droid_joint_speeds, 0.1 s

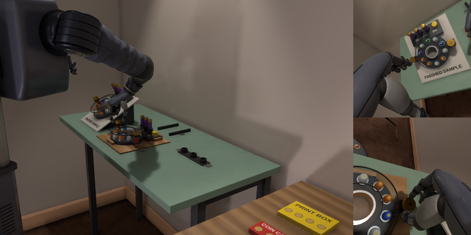R joints 67 -1 -87 39 110 -77 -97, 531 60 74, 0 -1 -100, -64 77 -1, 16, tips 15 25 124, 15 69 126, 6 43 74, -10 41 66, -22 39 60. L joints 40 81 -40 129 63 -65 39, 461 316 273, 1 0 -100, -99 17 -1, 96, tips 15 12 123, 21 -106 124, 4 -106 125, -13 -107 122, -28 -104 102. Torso joints 781. Base. Camera -576 -920 526, 82 49 -29, 52 -86 1

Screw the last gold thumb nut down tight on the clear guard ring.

[-0.05, 0.22, 0.03, 0.37, -0.05, 0.29, 0.40, 0.90, 0.000, 0.013, 0.000, 0.000, -0.011, 0.000, 0.000, 0.000, 0.000, 0.000, 0.000, 0.000, 0.000, 0.000, 0.000, -0.01, 0.01, 0.00, -0.01, 0.01, 0.02, -0.01, 0.00, 0.000, 0.000, 0.000, 0.000, 0.000, 0.000, 0.000, 0.000, 0.000, 0.000, 0.000, 0.000, 0.000, 0.000, 0.000, 0.000, 0.000, 0.000, 0.00]
